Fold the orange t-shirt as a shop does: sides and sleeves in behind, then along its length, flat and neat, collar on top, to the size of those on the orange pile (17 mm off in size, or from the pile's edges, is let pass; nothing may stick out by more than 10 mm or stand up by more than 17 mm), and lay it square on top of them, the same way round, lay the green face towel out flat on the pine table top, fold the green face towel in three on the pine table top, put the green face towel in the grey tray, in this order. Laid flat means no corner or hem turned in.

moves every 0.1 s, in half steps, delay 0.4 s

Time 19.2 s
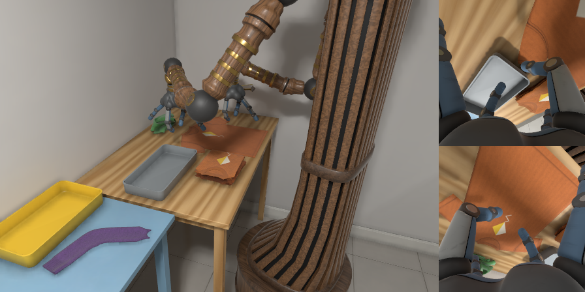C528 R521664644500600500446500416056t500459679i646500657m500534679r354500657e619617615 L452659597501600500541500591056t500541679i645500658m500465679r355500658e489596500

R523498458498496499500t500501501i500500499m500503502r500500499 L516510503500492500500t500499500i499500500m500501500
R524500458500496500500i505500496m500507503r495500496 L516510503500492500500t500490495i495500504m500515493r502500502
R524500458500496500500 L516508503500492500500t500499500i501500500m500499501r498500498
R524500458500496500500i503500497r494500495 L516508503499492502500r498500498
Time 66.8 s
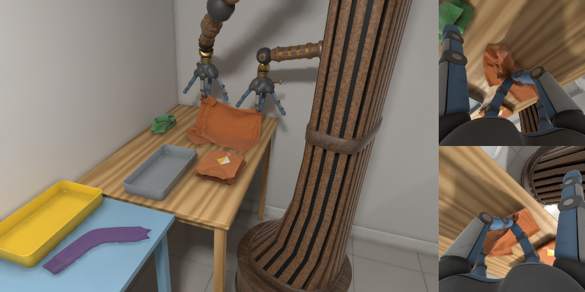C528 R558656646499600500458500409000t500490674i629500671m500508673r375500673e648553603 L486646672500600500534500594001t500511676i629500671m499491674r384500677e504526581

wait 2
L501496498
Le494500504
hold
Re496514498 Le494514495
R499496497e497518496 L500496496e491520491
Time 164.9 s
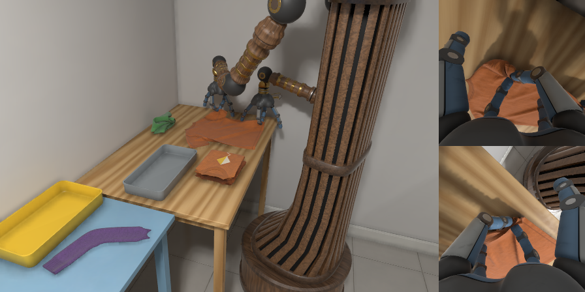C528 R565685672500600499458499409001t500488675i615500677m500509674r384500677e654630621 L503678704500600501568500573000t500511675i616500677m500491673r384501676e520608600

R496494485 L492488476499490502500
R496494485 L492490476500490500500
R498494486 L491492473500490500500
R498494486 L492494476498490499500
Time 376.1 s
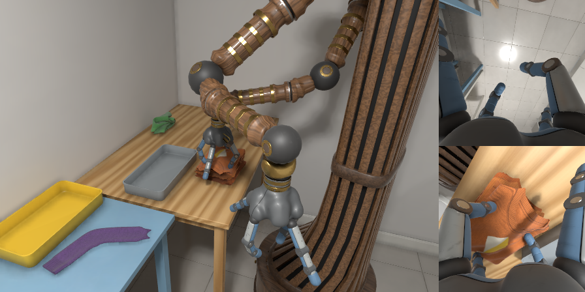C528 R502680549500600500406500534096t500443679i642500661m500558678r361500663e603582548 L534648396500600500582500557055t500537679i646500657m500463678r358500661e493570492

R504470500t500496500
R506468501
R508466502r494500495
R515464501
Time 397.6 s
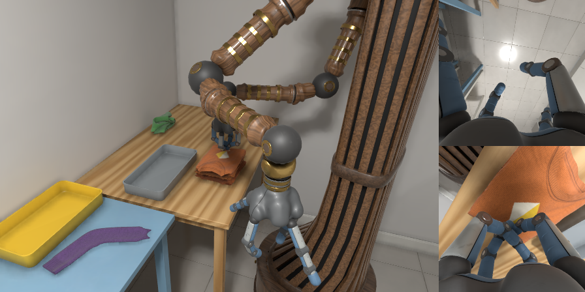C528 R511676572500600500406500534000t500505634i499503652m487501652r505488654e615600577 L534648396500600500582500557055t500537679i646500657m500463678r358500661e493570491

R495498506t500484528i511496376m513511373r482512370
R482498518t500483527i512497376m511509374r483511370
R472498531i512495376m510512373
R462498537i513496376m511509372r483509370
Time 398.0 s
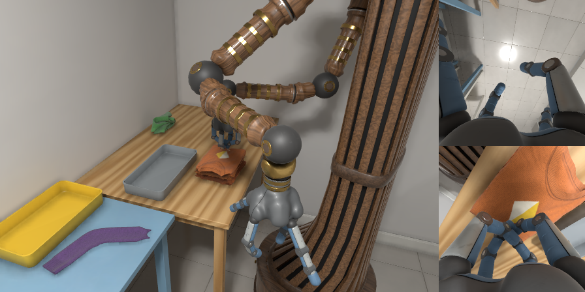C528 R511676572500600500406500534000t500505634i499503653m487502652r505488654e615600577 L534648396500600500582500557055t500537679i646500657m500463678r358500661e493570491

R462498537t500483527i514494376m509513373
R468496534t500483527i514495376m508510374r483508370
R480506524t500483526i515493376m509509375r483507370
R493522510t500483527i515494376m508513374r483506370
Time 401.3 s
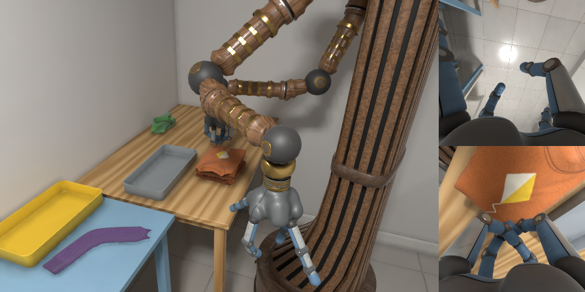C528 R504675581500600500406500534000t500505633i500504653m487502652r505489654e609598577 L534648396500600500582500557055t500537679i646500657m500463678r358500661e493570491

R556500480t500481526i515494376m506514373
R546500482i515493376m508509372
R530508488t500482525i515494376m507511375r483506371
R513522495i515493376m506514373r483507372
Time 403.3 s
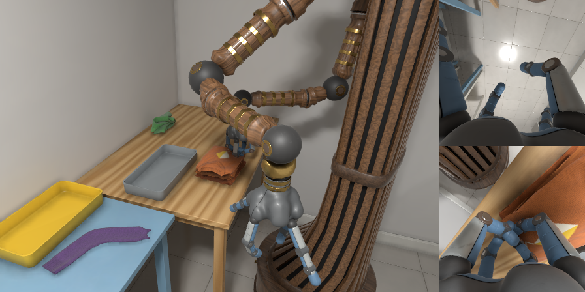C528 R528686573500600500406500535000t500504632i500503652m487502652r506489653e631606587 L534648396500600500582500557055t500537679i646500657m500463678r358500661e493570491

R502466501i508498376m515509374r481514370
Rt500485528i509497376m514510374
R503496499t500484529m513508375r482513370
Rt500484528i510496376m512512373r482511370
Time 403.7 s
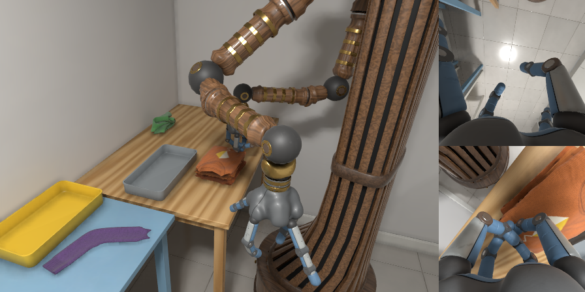C528 R528678573500600500406500535000t500506634i500503652m487502652r505489654e631606587 L534648396500600500582500557055t500537679i646500657m500463678r358500661e493570491

Rt500484528i511496376m512506373
R505498509i511495376m510508375
R507492521t500484528i512495376m510509374r482510370
R511486537t500484528i512494376m509512373r483509371
R515484547t500483527i513495376m509510375r483508371
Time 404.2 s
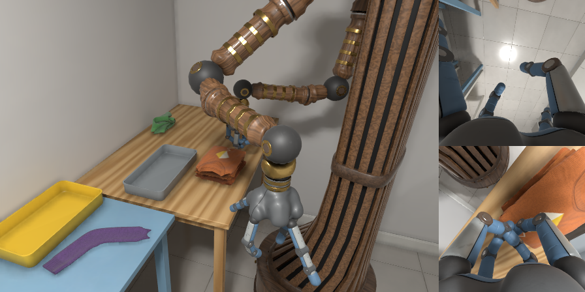C528 R528675573500600500406500535000t500505633i500504652m487502652r505489654e631606587 L534648396500600500582500557055t500537679i646500657m500463678r358500661e493570491

R516482554i514493376m509507375
R518480560t500483527i514494376m508512374r483507371
R516480563t500482527i515493376m508509373r483506371
R516478563t500482526m507513373
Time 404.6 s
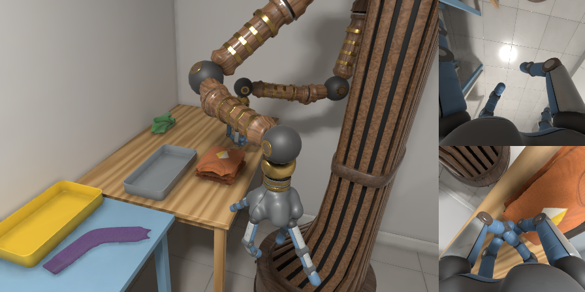C528 R529674577500600500406500534000t500504632i500504652m487503652r506489654e633607589 L534648396500600500582500557055t500537679i646500657m500463678r358500661e493570491

R518480560m506511374
R515480556t500482526m507508373
R514482549m508509372
R514486540t500483526m506511375r483506371
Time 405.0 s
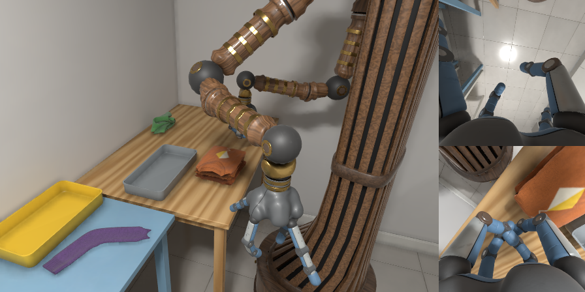C528 R532670590500600500406500534000t500503632i500504652m488503652r506489654e636608594 L534648396500600500582500557055t500537679i646500657m500463678r358500661e493570491

R509492527t500483526m507513374
R506496512t500484526i515494377m508512374
Ri515493377m506514374
Rm506510375
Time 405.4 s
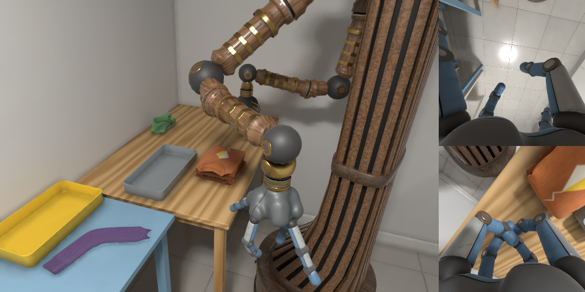C528 R534666601500600500406500534000t500503631i500504652m488502652r506489653e638609598 L534648396500600500582500557055t500537679i646500657m500463678r358500661e493570491

Rm506513373
R497500492i514494377m506510375r482506373
R489500477t500486526i514492377m506512373
R480502459t500484530i514493377m507513374
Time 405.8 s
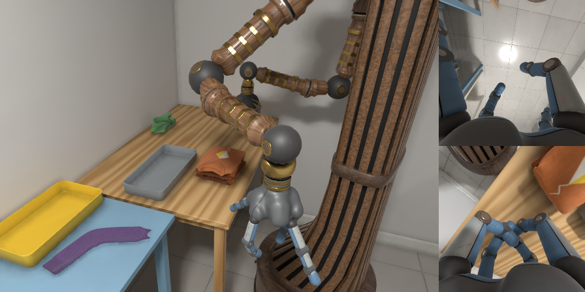C528 R536664606500600500406500534000t500503630i500504652m488502651r507489651e639609599 L534648396500600500582500557055t500537679i646500657m500463678r358500661e493570491

R473504449t500483531i514492377m506514374
R468504442t500485529i513492377m507513375e465492457
R464506436t500484530i517493376m507508375e462488450
R460510427t500484529i512492376m507512374e457486451
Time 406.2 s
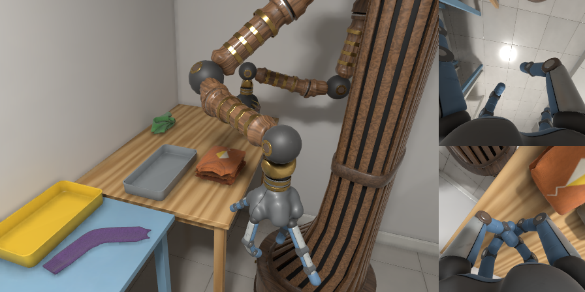C528 R534664604500600500406500535000t500501628i500505652m488503651r506490651e637608598 L534648396500600500582500557055t500537679i646500657m500463678r358500661e493570491

R457510428t500485527i517493376m507508375e455482451
R457512428t500483530i518493376m507512374e455480451
R455512427t500485528i515493375m506513374e455476451
R456514430t500483530i514493377m506511376
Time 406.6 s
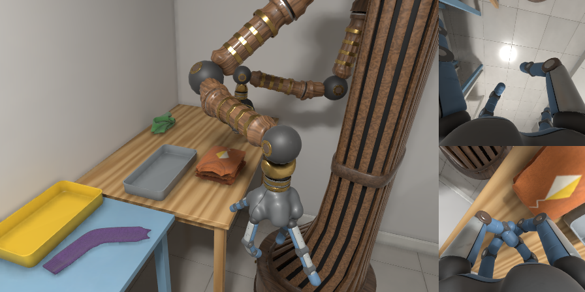C528 R527666591501600500406501534000t500501628i500505652m488503651r506490651e630607589 L534648396500600500582500557055t500537679i646500657m500463678r358500661e493570491

R457514433t500484529i514492377m506513374r482506373
R461516439i514493377m507512375r482505373
R464516445t500484528i514492377m507509374r482506373
R469516454t500484529i514493377m507512375
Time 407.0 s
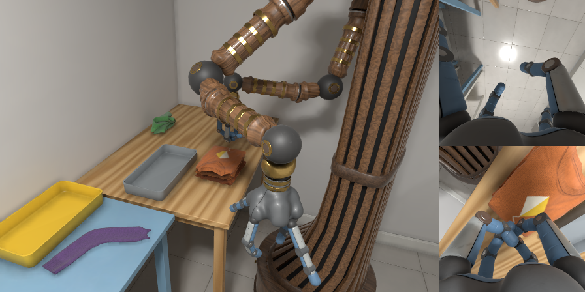C528 R518669577501600500406501535000t500501629i500505652m488503651r506489651e620602579 L534648396500600500582500557055t500537679i646500657m500463678r358500661e493570491

R474512463t500484528i514492377m506512373
R484508474t500484528i514493377m507513375r482505373
R494502488t500484528m506513375r482506373
Rm507512375
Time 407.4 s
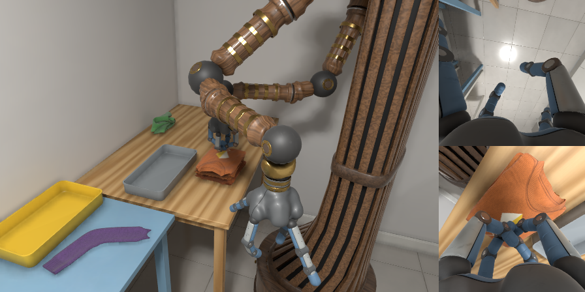C528 R507673560501600500406501534000t500502629i500505652m488503651r507489651e610596570 L534648396500600500582500557055t500537679i646500657m500463678r358500661e493570491

Rm506513374
Rt500485528m507513375
Ri515493378m506512374
R504500500t500484531i513493377m507512375
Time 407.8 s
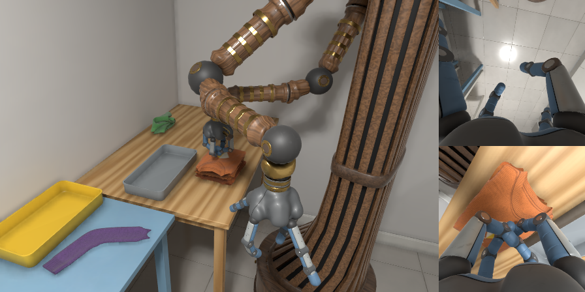C528 R502676554501600500406501535000t500503629i501504651m488503651r507489651e605593567 L534648396500600500582500557055t500537679i646500657m500463678r358500661e493570491

R504516500t500486528i518492375m506512373
R502532501t500485528i515492378m507513375
R502534501t500486527i514493375m506512375
R502530501t500484530i517492376m507512375
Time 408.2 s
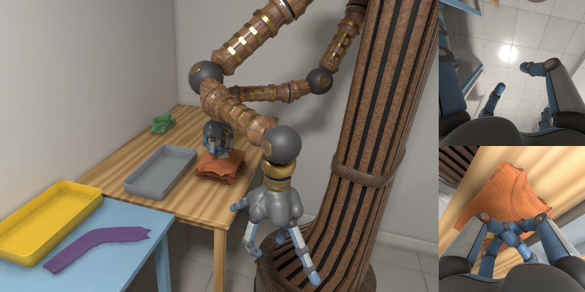C528 R502676554500600500406500534000t500501628i501505652m488503651r507490651e605593568 L534648396500600500582500557055t500537679i646500657m500463678r358500661e493570491

R504526500t500487529i513493376m507512374r482507373
R503520499t500485533i515494376m509511375r481509373
R503516499t500486533i513495375m509516374r477510372
R504512502t500486533i526495372m511527372r467510371
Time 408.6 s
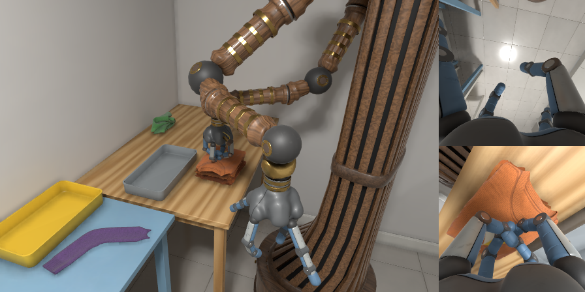C528 R502682554501600500406501534000t500501628i501505652m488503651r507490651e604593568 L534648396500600500582500557055t500537679i646500657m500463678r358500661e493570491

R504512502i532496374m510529370r460511371
R504514502t500485533i533498373m511531373r460510371
R505514503t500485533m510529370
R506516501t500485533i533500373m509529373r460511371
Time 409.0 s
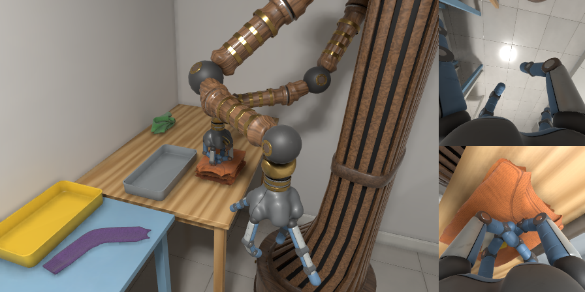C528 R502686554500600500406500534000t500503629i500504651m488503651r506489651e603592569 L534648396500600500582500557055t500537679i646500657m500463678r358500661e493570491

Rt500484533i532499373m510531373
Rt500484533i532501373m509529370
Rt500484534m508532373r459510371
Rt500484533i532502374m507530373r459509371
Rt500485535m508530372r459510372
Ri531504374m506529373r459509372
Ri531503374m507528373
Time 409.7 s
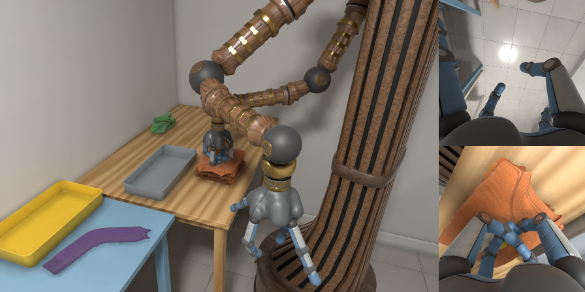C528 R502687554500600500406500535000t500505632i500504651m488502651r506489651e603592569 L534648396500600500582500557055t500537679i646500657m500463678r358500661e493570492

Ri531505374m505528373
Rm505528371
Ri531506374m504529374r459507372
Rm504528373r459508372
Ri531507374m503528374
Rm503528371r459506372
Ri531508375m502529374
R506510501m503528374e495496493
R508502502i531509375m502528374e499498493
R508492502i531508375m502528371r459505372e502500496
R508480502i531509375m502529374e504500497
R506470501i531508375m503528374e504500497
R506466501t500484534i527507374m504523373r465507371e502498496
R502466501i515500374m512511372r476512372e498494495
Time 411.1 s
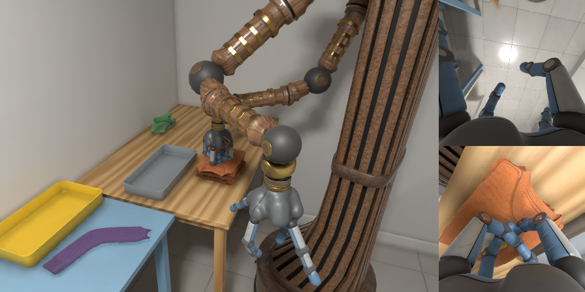C528 R502686554500600500406500535000t500505631i501503651m488502651r507489651e603592568 L534648396500600500582500557055t500537679i646500657m500463678r358500661e493570491

R498468499t500483534i511499375m512509375r479513372
R495472496t500485532i511498376m514507376r480514372
R492478494t500483533m513509374r481513372
R494484495t500484534i512496376m513507373
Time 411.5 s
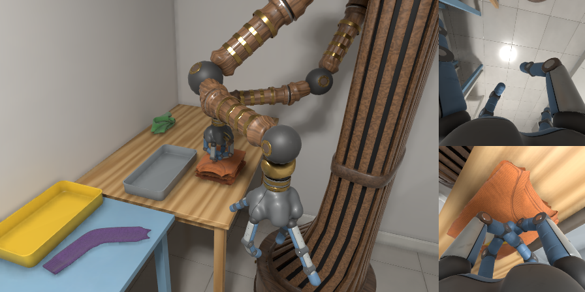C528 R503680555500600500406500534000t500506632i501503652m488502651r506489651e606593568 L534648396500600500582500557055t500537679i646500657m500463678r358500661e493570491

Rt500484533i512497376m513507376r481512372
Rt500483533i513495376m511507373r481511372
Ri514496376m510508376r481510372
Rt500483533i514494376m510506375
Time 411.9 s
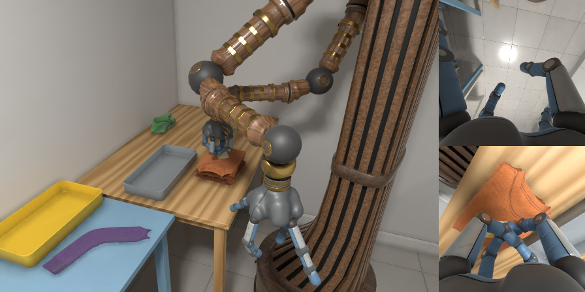C528 R501675554500600500406500534000t500505631i500504651m488503651r506489652e605592567 L534648396500600500582500557055t500537679i646500657m500463678r358500661e493570491

R499500502t500482532i515495376m510511374r482509373
R491502505i515493376m509507375r482508373
R485504508t500481532i516494376m509511374r482507373
R481504511t500481532i517493376m508507375
R480502510m507512374r482506373
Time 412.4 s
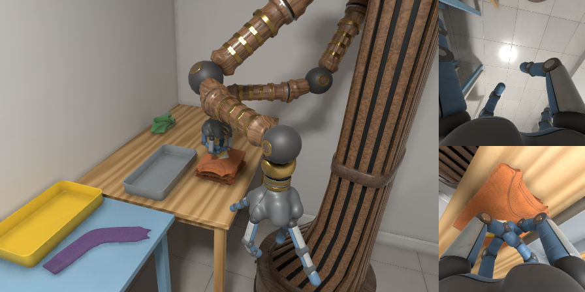C528 R501674554500600500406500534000t500504630i500504651m488503651r506490652e604592566 L534648396500600500582500557055t500537679i646500657m500463678r358500661e493570491

R482502509t500480531i517492376m507508375r482505373
R490512506i514492375m507512374
R496524503t500481530m506512374
R502532501i517493376m507511375
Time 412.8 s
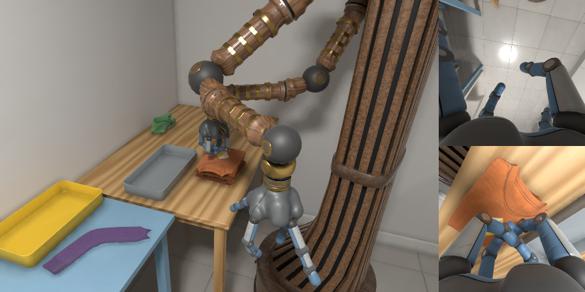C528 R497675555500600500406500534000t500504630i500505651m488503651r506490652e600590566 L534648396500600500582500557055t500537679i646500657m500463678r358500661e493570491

R504532502t500481529i517492376m506512373
R504530502i518493375m507512375
R504524500i515493378m506512374
R504518500t500482530i512493375m508511375r482507373
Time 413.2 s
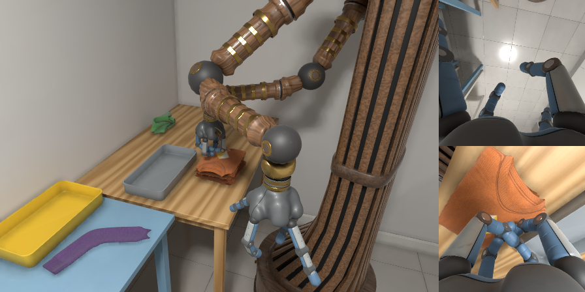C528 R494678556501600500406501534000t500504630i501505651m488503651r507490651e596588567 L534648396500600500582500557055t500537679i646500657m500463678r358500661e493570491

R504512500t500483531i512494375m508511374r477509372
R502508501t500484532i515494376m510523372r467509371
R502508501i524496373m509531373r460510372
Rt500486533i531496373m510531373
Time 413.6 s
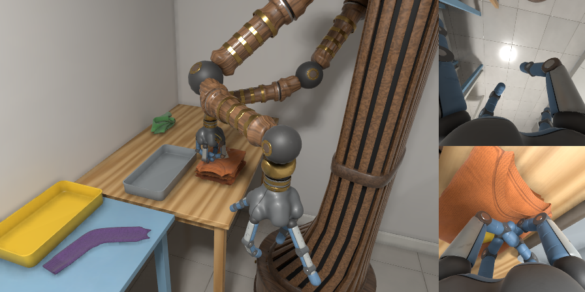C528 R494685557500600500406500534000t500504630i501505651m488503651r507490651e594587568 L534648396500600500582500557055t500537679i646500657m500463678r358500661e493570491

R504508502t500486534i530498373m510529370
R504502502m510530373r459510371
R504492500t500486535i530500374m509529370
R504480500t500486534i529499373m509530373
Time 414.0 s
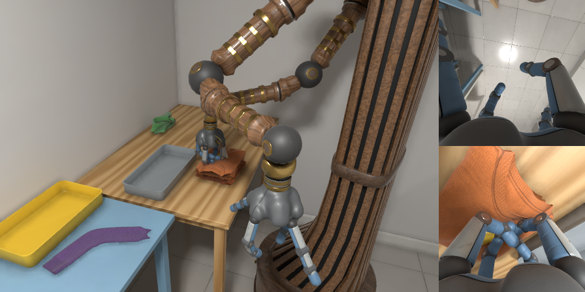C528 R494687557500600500406500534000t500503629i500504651m488503651r507490651e594587568 L534648396500600500582500557055t500537679i646500657m500463678r358500661e493570491

R504466502t500486535i529501374m509528370
R504456500t500485535i517498375m511519372r464511371
R504454500i510497377m513509373r476512371e504498487
R503464499t500485535i508496377m514509375r479513372
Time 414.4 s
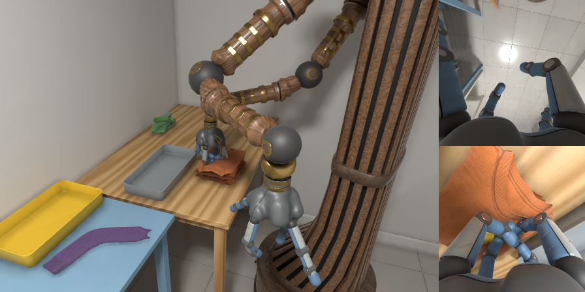C528 R494686557500600500406500534000t500504629i501504651m488503651r507490651e594587568 L534648396500600500582500557055t500537679i646500657m500463678r358500661e493570491

R503482499t500484534i508497378m513506374r480512373
Rt500483533i509495378m512508376r481512373
Ri509496378m511505375r481511373
Rt500482533i510495378m511510374
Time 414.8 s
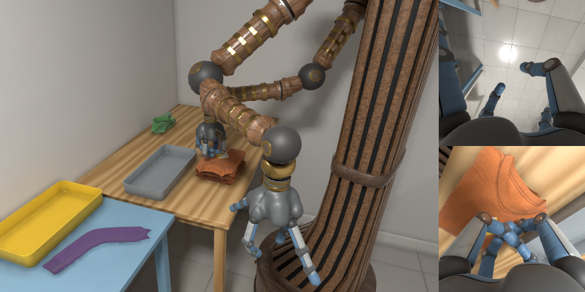C528 R494678557500600500406500534000t500505630i500504651m488503651r506490652e597588567 L534648396500600500582500557055t500537679i646500657m500463678r358500661e493570491

Rt500482532i511495378m510511374r481510373
R504498502i511494378m510511375r482509372
R509498513i512494378m508508376
R517498530t500482530i512493378m509511375r482508372
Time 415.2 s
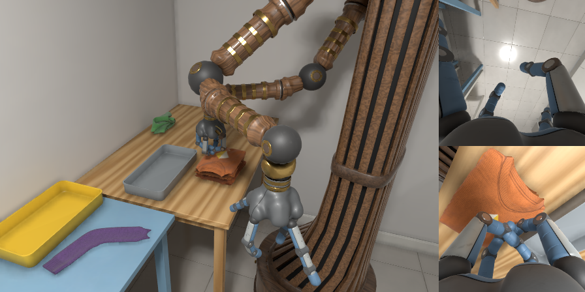C528 R494676557500600500406500534000t500505631i500504651m488503651r506490652e597588566 L534648396500600500582500557055t500537679i646500657m500463678r358500661e493570491

R522498542i516494376m507508376r482507372
R525498545t500483531i514493377m507508373r482506373
R524498543t500483531i514492378m506510375r482505373
R519502534t500482531i514493378m507509376
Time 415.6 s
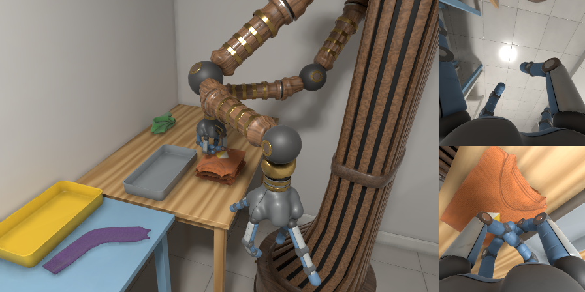C528 R495676558500600500406500534000t500505631i501505651m488503651r506490652e598589567 L534648396500600500582500557055t500537679i646500657m500463678r358500661e493570491

R511516519t500482530i513492375m506508376
R505530507i516492377m507508373
R503534499t500482529i514492378m506510375
R503532499m507509376
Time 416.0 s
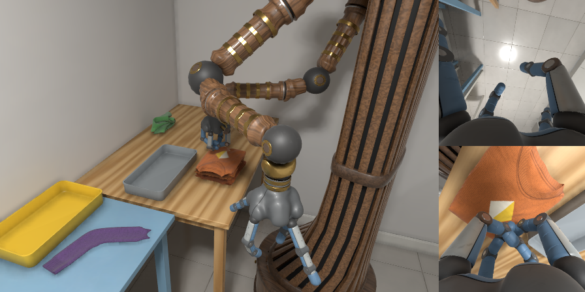C528 R500675568500600500406500534000t500503629i501505651m488504651r507491651e603593571 L534648396500600500582500557055t500537679i646500657m500463678r358500661e493570491

R502526501t500483528i513492375m506508376
R504520502t500484530i514493377m508507374r482506373
R504514500t500485530i512493378m508509376r479507372
R504510500t500485532i518495376m510509375r469508371
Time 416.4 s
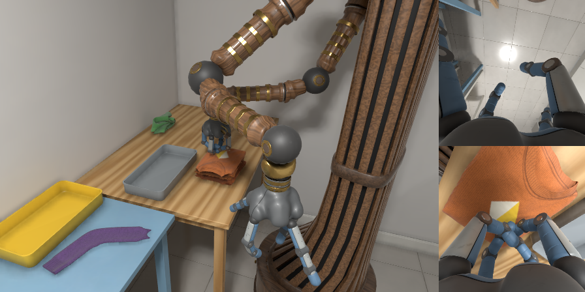C528 R500682569500600500406500534000t500503629i501505651m488504651r507491651e603594573 L534648396500600500582500557055t500537679i646500657m500463678r358500661e493570491

R504510502t500485532i529495370m509521372r460509371
R504510502t500485532i532497374m511528370
Rt500484533i531497374m509531372
Rt500484533i533499373m510528370r460510371
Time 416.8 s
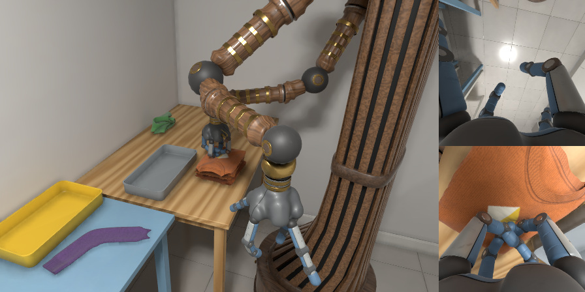C528 R500686569500600500406500534000t500503630i501505651m488504651r507490651e603594573 L534648396500600500582500557055t500537679i646500657m500463678r358500661e493570491

R504500500t500484533i530499374m509531372
R504488500t500484533i530500374m509528370
R504474500i529500374m508531372r459510371
R504460500t500483534i529501374m510523370
R504454500t500484534i516498375m512512374r469511370e501496489
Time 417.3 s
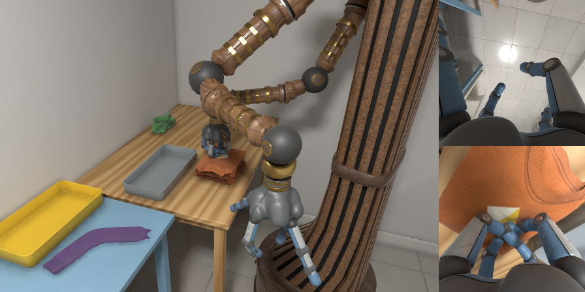C528 R500686569500600500406500535000t500505631i500504651m488503651r506490652e602593573 L534648396500600500582500557055t500537679i646500657m500463678r358500661e493570491

R503456499i509497377m514507376r477513372e497494488
R503472499i508496377m513508374r480513372
Rt500484534i508496378m513506373r481512372
Rt500483534i509495375m512507375r481511372
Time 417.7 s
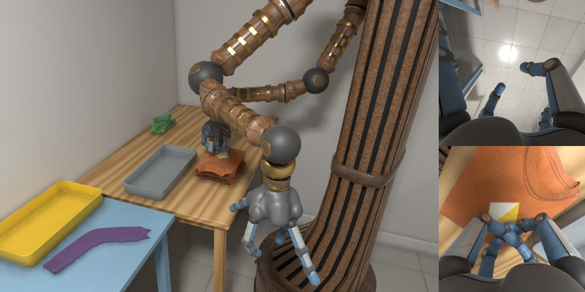C528 R500681569500600500406500535000t500505630i501504651m488503651r507490652e604594573 L534648396500600500582500557055t500537679i646500657m500463678r358500661e493570491

Rt500483533i512494376m512509375
R503498504t500482533i511494378m510510374r481510372
R504490515i509494376m511506374r481509373
R508480528i514494377m509510374
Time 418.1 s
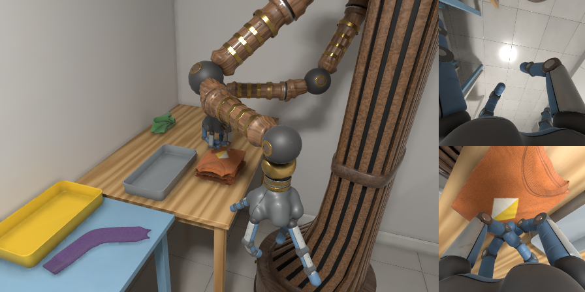C528 R501675569500600500406500534000t500505630i500505651m488503651r506490652e605594572 L534648396500600500582500557055t500537679i646500657m500463678r358500661e493570491

R510472543t500481532i511494375m509507374r481508373
R512472554i513493378m508511374r482507373
R514474562t500481531i516492375m508507374
R515474565i516492376m506510376r482506373
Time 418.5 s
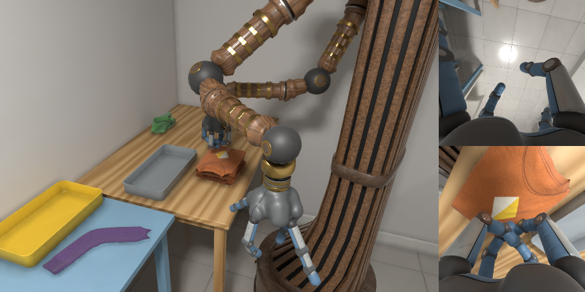C528 R501675571500600500406500534000t500505630i501505651m488504651r506490652e605594572 L534648396500600500582500557055t500537679i646500657m500463678r358500661e493570491

R516476572t500481530i517492377m507509376r482505373
R517478575i517493375m506509376
R519480576t500481529i517492376m507508374e499502515
R518482573i517493376m506510375
